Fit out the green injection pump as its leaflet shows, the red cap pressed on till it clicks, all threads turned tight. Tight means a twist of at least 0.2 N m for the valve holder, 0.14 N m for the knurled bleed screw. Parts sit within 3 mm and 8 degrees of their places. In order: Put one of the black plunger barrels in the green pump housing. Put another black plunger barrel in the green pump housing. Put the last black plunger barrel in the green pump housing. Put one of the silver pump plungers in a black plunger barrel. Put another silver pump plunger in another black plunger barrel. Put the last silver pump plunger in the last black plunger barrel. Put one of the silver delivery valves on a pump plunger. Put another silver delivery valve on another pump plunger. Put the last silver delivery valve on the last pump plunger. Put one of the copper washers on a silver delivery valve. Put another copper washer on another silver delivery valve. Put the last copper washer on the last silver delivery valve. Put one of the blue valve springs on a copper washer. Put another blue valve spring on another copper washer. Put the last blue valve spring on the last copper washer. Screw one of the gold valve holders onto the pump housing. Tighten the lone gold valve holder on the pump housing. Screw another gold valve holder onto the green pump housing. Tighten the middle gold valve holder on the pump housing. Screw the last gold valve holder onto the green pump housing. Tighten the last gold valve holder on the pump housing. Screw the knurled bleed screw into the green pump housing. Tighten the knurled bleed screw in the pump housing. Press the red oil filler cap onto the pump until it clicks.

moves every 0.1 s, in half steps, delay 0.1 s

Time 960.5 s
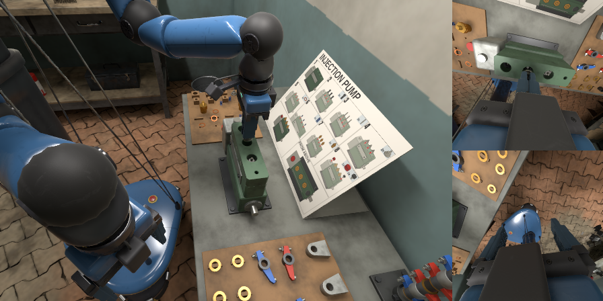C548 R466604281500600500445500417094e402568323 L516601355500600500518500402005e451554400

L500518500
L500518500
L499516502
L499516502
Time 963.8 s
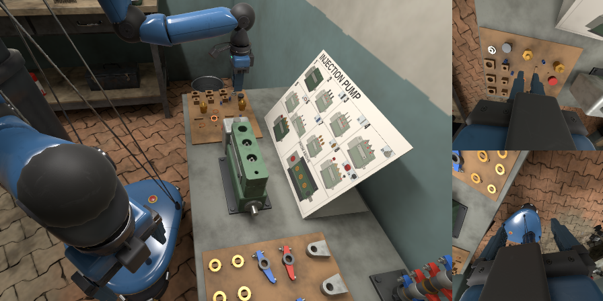C548 R466604281500600500445500417094e402568323 L512622441500600499517499401018e433566431

L498530599
L499526591
L498520570
L498512546
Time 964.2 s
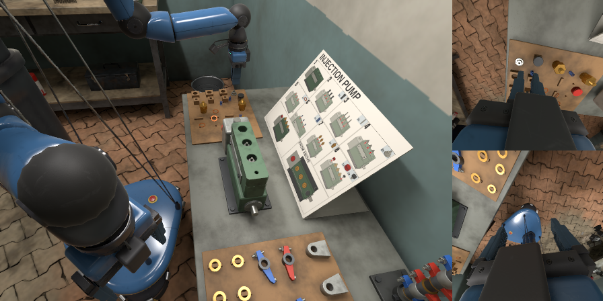C548 R466604281500600500445500417094e402568323 L512628460500600499517499401018e436565436

L501504522
hold
L500500500
hold
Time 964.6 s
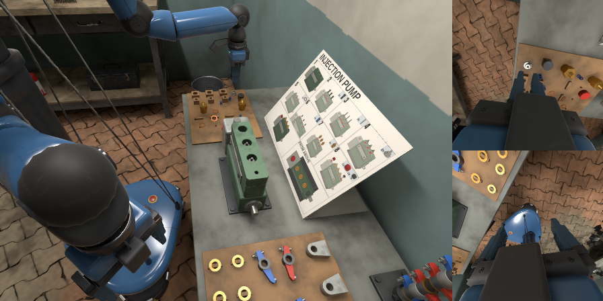C548 R466604281500600500445500417094e402568323 L512628463500600500517500401018e436565437

L500502500
L500516500
L500532500
L500544500
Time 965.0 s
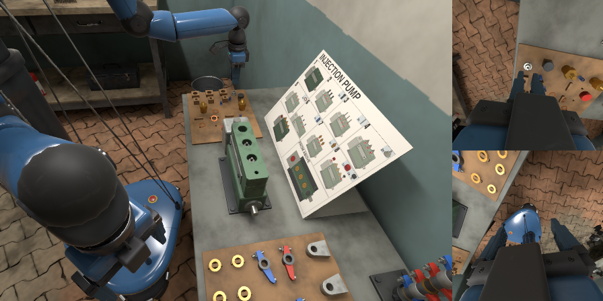C548 R466604281500600500445500417094e402568323 L512632463500600500517500401018e437564437

L501550498
L499542497
L500526500
L500512500
